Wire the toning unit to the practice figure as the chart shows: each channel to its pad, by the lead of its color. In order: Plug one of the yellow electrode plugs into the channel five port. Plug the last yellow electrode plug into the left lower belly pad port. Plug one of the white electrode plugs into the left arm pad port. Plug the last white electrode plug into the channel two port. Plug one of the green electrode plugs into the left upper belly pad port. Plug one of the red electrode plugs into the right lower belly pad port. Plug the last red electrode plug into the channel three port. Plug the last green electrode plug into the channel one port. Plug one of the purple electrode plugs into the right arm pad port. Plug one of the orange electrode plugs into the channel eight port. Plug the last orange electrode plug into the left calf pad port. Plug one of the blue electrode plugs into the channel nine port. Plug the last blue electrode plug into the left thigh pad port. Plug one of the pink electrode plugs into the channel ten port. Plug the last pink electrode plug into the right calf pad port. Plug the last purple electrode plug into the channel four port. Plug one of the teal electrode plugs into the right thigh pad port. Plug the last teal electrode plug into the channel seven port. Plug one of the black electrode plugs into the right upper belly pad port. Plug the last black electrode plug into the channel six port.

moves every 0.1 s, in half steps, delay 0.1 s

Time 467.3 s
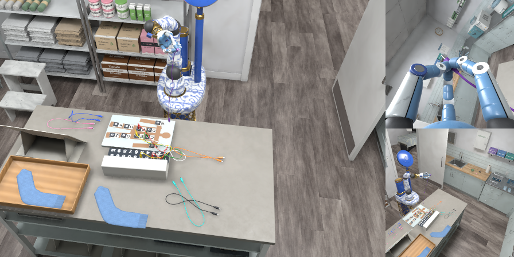C550 R485757588556492418505600493000t500495643i510501644m491501645e473806704

hold
hold
hold
hold
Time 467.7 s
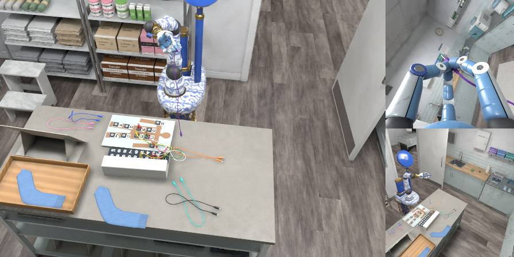C550 R485757588556491418505600493000t500495643i510501644m491501645e473806704

hold
hold
hold
hold
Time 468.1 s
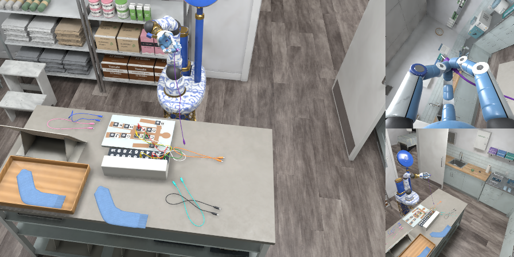C550 R485757588556491418505600493000t500495643i510501644m491501645e473806704

hold
hold
hold
hold
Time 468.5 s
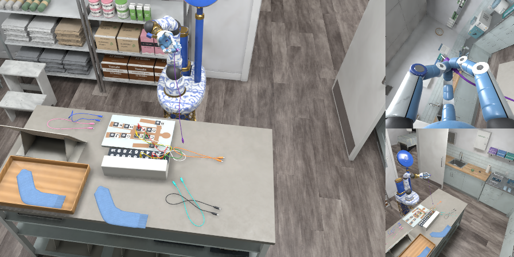C550 R485757588556491418505600493000t500495643i510501644m491501645e473806704

hold
hold
hold
hold
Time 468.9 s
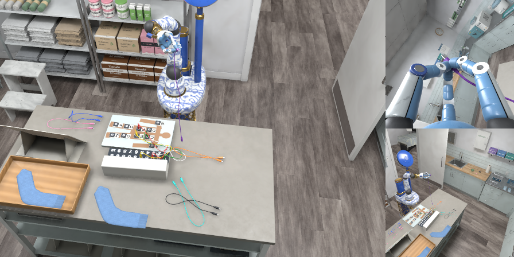C550 R485757588556491418505600493000t500495643i510501644m491501645e473806704

hold
hold
hold
hold
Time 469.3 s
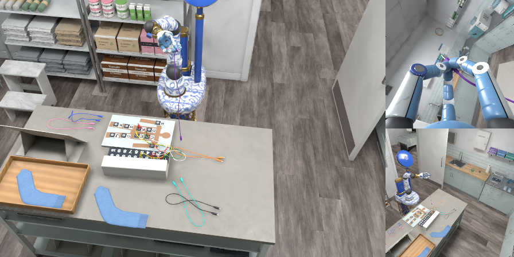C550 R485757588556491418505600493000t500495643i510501644m491501645e473806704

hold
hold
hold
hold
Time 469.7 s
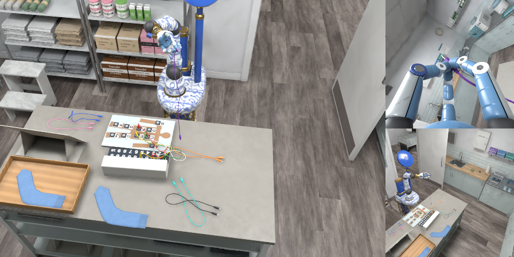C550 R485757588556491418505600493000t500495643i510501644m491501645e473806704

hold
hold
hold
hold
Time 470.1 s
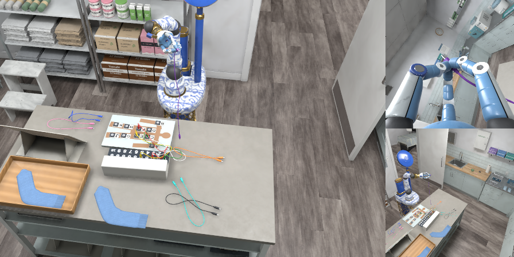C550 R485757588556491418505600493000t500495643i510501644m491501645e473806704

hold
hold
hold
hold
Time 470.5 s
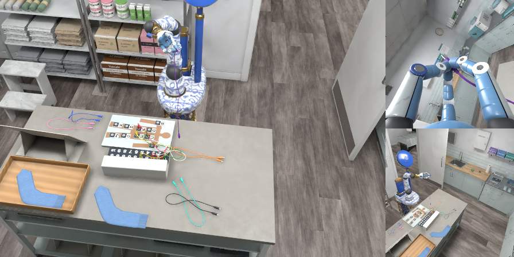C550 R485757588556491418505600493000t500495643i510501644m491501645e473806704

hold
hold
hold
hold
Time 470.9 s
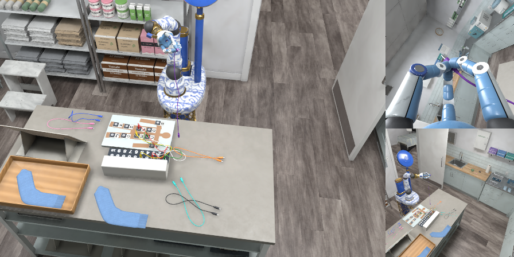C550 R485757588556491418505600493000t500495643i510501644m491501645e473806704

hold
hold
hold
hold
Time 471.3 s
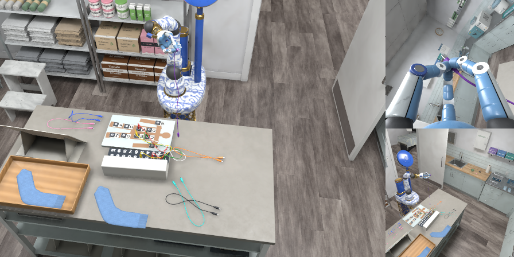C550 R485757588556491418505600493000t500495643i510501644m491501645e473806704

hold
hold
hold
hold
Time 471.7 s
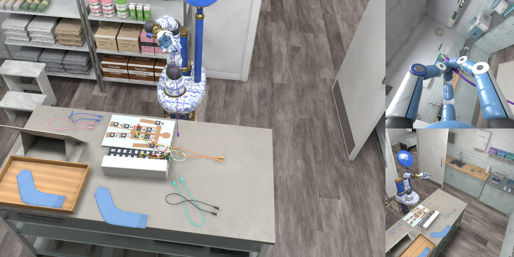C550 R485757588556491418505600493000t500495643i510501644m491501645e473806704

hold
hold
hold
hold
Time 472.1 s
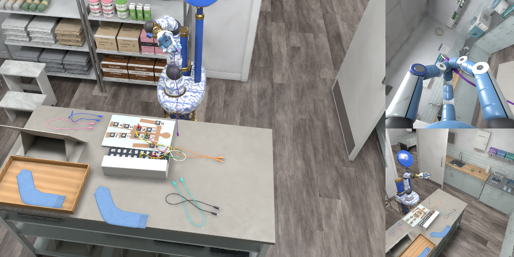C550 R485757588556491418505600493000t500495643i510501644m491501645e473806704

hold
hold
hold
hold
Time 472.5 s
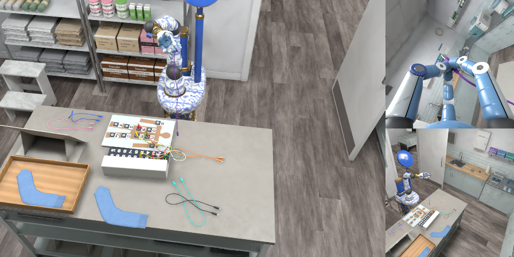C550 R485757588556491418505600493000t500495643i510501644m491501645e473806704

hold
hold
hold
R518504502500498502500
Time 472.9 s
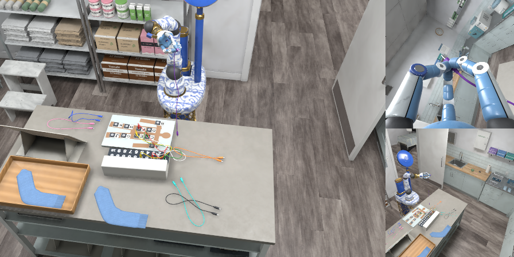C550 R485757588556491418505600493000t500495643i510501644m491501645e473806704

R535510507502498502500
R541510509504496502500
R541510509504494504500
R539510507504494504500
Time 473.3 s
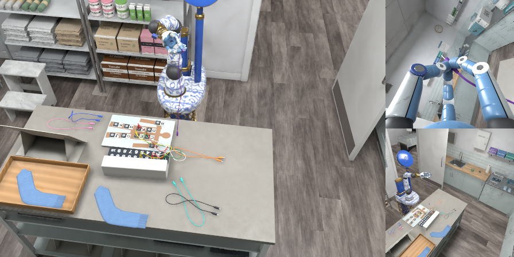C550 R493760590559494419503600495000t500495643i510501644m491501645e474806707

R539510507504494504500
R539510509506494505500
R539510507506492505500
R539510507506490505500
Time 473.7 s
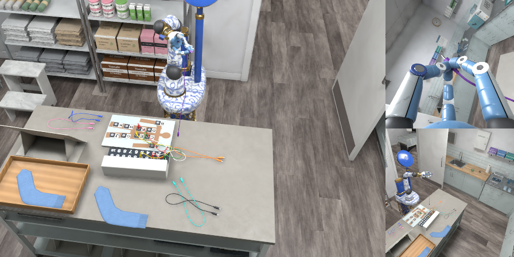C550 R502762592563499422500600500000t500495643i510501644m491501645e475806707

R539510507506492505500
R539510509504492504500
R539510509504492504500
R539510507504494506500
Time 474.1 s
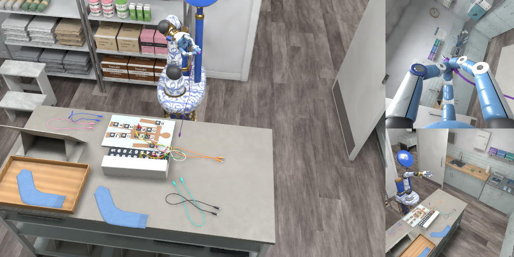C550 R511765593567505426497600503000t500495643i510501644m491501645e475806707

R541510507504494504500
R541510509504496502500
R535514507502498502500
R522534504500498502500
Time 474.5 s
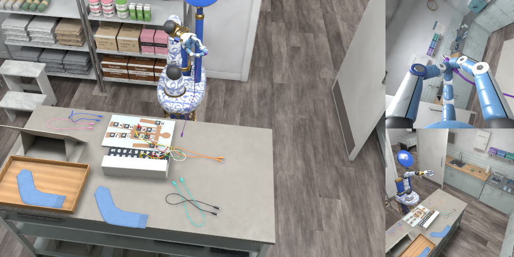C550 R520768595569508428494600506000t500495643i510501644m491501645e476806708

R506554501
R498570500
R498578500
R500578500
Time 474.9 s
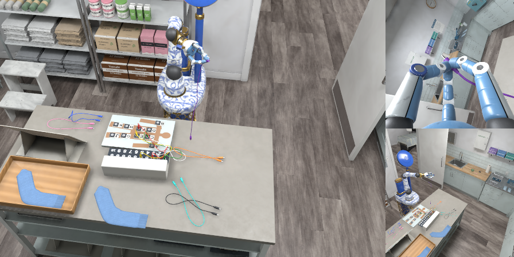C550 R521782595570508429494600505000t500495643i510501644m491501645e476807715

R500572500502500502500
R500544500
hold
R500502500
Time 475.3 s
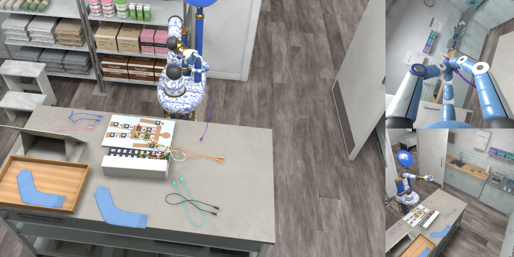C550 R521792595570508429494600506000t500495643i510501644m491501645e475807718

R500500500
hold
hold
hold
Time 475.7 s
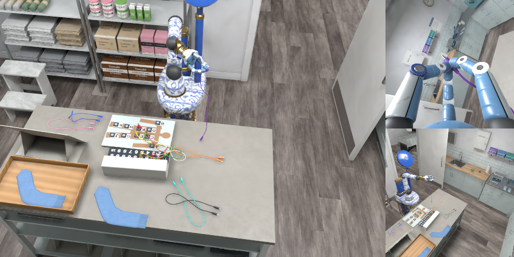C550 R521792595570509429494600506000t500495643i510501644m491501645e476807718

hold
hold
hold
hold
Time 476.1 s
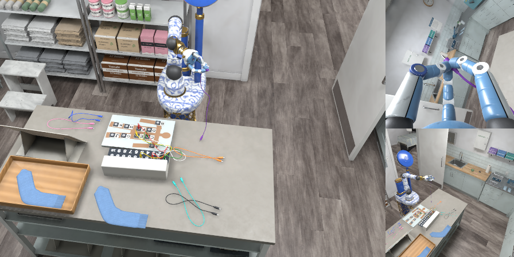C550 R521792595570509429494600506000t500495643i510501644m491501645e476807718

hold
hold
hold
hold
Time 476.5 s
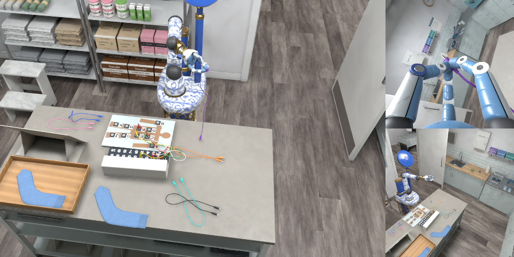C550 R521792595570509429494600506000t500495643i510501644m491501645e476807718

hold
hold
hold
hold
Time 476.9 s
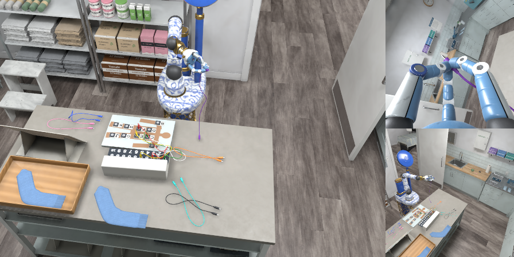C550 R521792595570509429494600506000t500495643i510501644m491501645e476807718

hold
hold
hold
hold
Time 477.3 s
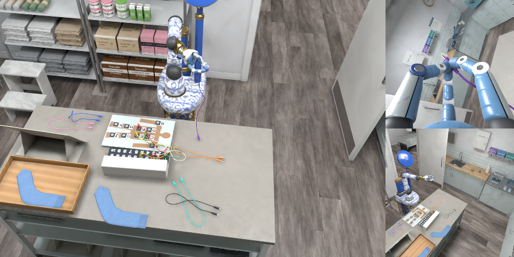C550 R521792595570509429494600506000t500495643i510501644m491501645e476807718

hold
hold
hold
hold
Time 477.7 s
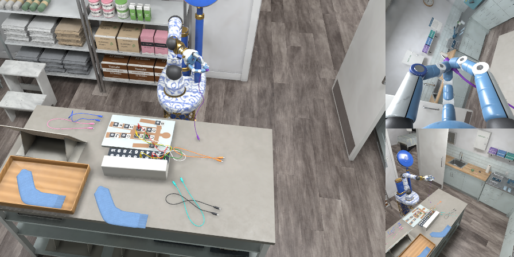C550 R521792595570509429494600506000t500495643i510501644m491501645e476807718

hold
hold
hold
hold
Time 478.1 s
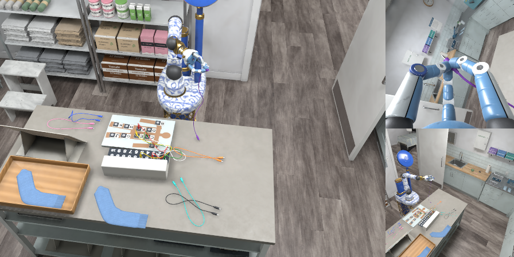C550 R521792595570509429494600506000t500495643i510501644m491501645e476807718

hold
hold
hold
hold
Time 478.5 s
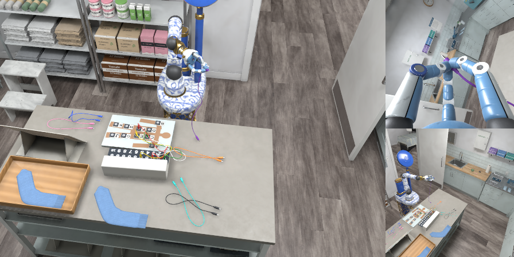C550 R521792595570509429494600506000t500495643i510501644m491501645e476807718

hold
hold
hold
hold
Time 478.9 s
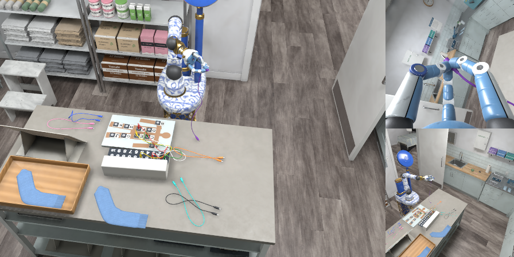C550 R521792595570509429494600506000t500495643i510501644m491501645e476807718

hold
hold
hold
hold
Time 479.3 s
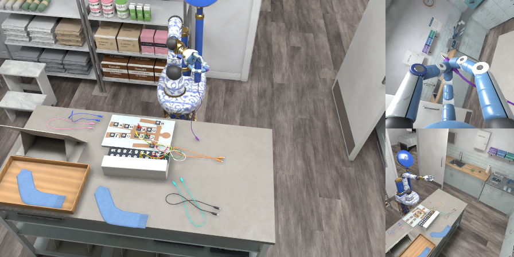C550 R521792595570509429494600506000t500495643i510501644m491501645e476807718

R463506517504500502500
R429514534513498507500
R417536541523494512500
R421562535534492517500
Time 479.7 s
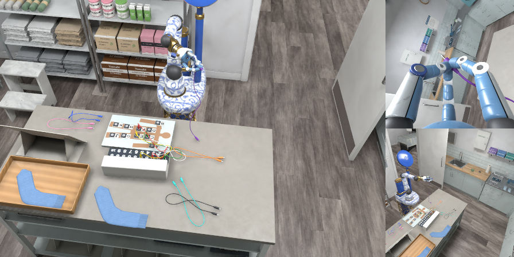C550 R508797601570519431489598515000t500495642i510501644m491501645e476808721

R432582530542490523500
R440594527548490526500
R446600523551492528500
R450600520553492530500
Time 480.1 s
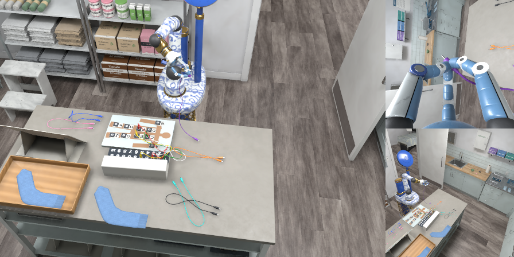C550 R495818608568551447471584545000t500495642i510501644m491501645e475807715

R452598522555494534500
R452598520555496535500
R452598520553496536500
R454596520553498538500
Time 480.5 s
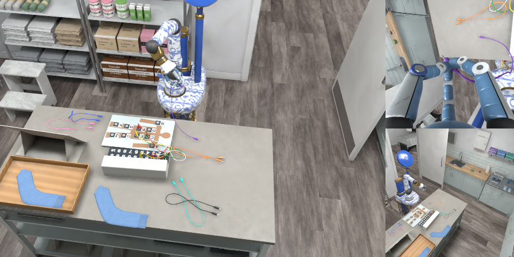C550 R483841613553582476453551572000t500495642i510501644m491501645e473806704

R456596520552498540500
R457596520550498540500
R456598520550500542500
R456598520548500544500
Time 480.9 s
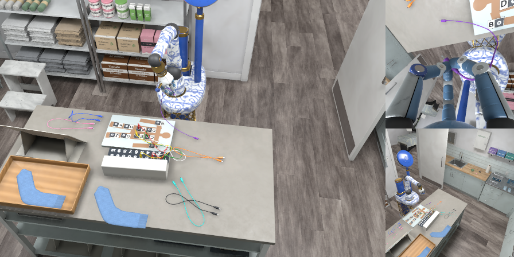C550 R473862619527596511445506583000t500495642i510501644m491501645e471806691

R454602520546500546500
R452606522544500546500
R452606522540500545500
R454606522536500545500
